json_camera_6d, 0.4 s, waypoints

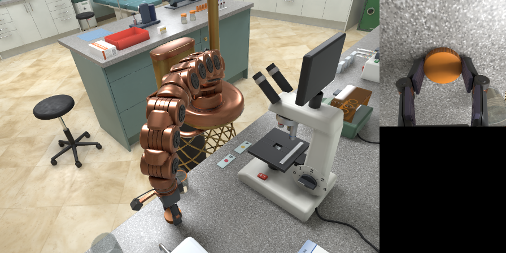R -55 271 805, 10 78 61, -54 -48 70, 52. Camera 717, -10 -78 -61
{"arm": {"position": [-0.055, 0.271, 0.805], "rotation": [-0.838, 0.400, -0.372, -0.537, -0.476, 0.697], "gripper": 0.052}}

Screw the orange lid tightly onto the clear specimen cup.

{"arm": {"position": [-0.058, 0.235, 0.780], "rotation": [-0.837, 0.401, -0.372, -0.537, -0.477, 0.696], "gripper": 0.043}}
